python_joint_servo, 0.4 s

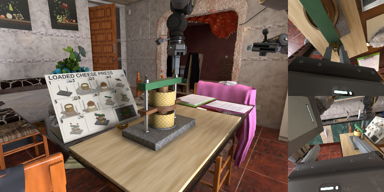R joints 42 43 -28 125 -58 39 -119, 360 -98 371, -35 93 -10, 93 36 10, 110. L joints 123 45 -129 111 -69 16 40, 489 353 269, 0 0 -100, 93 -37 0, 23. Torso joints 778. Base. Camera -129 855 337, 86 -46 -23, -48 -88 -1
right.servo_j([0.732, 0.749, -0.495, 2.180, -1.009, 0.674, -2.083])
right.gripper.move(0.110)
left.servo_j([2.152, 0.778, -2.244, 1.945, -1.202, 0.286, 0.702])
left.gripper.move(0.023)
torso.move(0.778)
base.move(0.000, 0.000, 0.000)

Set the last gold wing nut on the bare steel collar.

right.servo_j([0.732, 0.749, -0.495, 2.180, -1.008, 0.673, -2.083])
left.servo_j([2.154, 0.779, -2.244, 1.945, -1.202, 0.290, 0.683])
left.gripper.move(0.044)
